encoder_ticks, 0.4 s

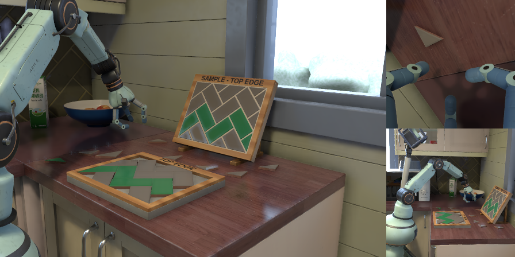R joints -33 33 78 -32 49 -71, 572 278 70, 40 -12 -91, -46 83 -31, 54, tips 0 -43 144, 27 16 134, -26 15 133. Torso joints 232. Base. Camera -263 -803 359, 71 66 -22, 68 -73 1
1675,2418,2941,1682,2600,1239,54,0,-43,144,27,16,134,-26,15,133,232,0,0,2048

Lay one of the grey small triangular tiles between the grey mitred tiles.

1728,2457,2854,1813,2663,1364,37,0,-28,135,23,13,132,-23,13,133,232,0,0,2048
